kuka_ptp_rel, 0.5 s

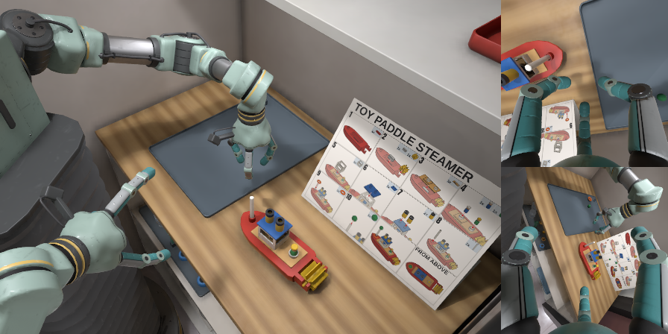R joints 50 43 -38 136 -112 79 -137, 369 -36 327, 7 84 -53, 96 8 26, 142, tips 0 -82 147, 71 41 147, -71 41 147. L joints 54 46 -50 102 118 -134 71, 486 289 144, -1 -2 -100, -92 39 0, 48, tips 0 32 147, 27 -16 147, -28 -16 147. Torso joints 485. Base. Camera 660 -371 881, -17 65 -74, 97 25 -1

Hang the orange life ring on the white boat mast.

R: PTP_REL {A1 0.03, A2 -0.03, A3 -0.03, A4 -0.07, A5 0.00, A6 0.01, A7 -0.03}
L: PTP_REL {A1 -12.60, A2 6.29, A3 14.35, A4 -1.60, A5 -3.91, A6 0.27, A7 -34.08}
L: GRIP(48.3)
